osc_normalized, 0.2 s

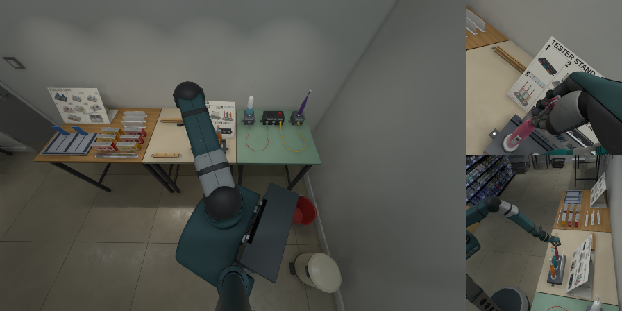R 553 -427 240, 17 10 -98, 53 -85 0, 2, tips 15 37 125, 24 49 125, 6 57 125. Base. Head -64 57. Camera -30 111 1055, 24 -48 -84, -90 -44 0

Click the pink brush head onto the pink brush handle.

[0.005, 0.001, 0.001, -0.056, 0.073, 0.106, 1.00, 0.000, 0.006, 0.000, 0.000, 0.000, 0.000, 0.000, 0.000, 0.000, 0.000, 0.000, 0.000, 0.000, 0.000]
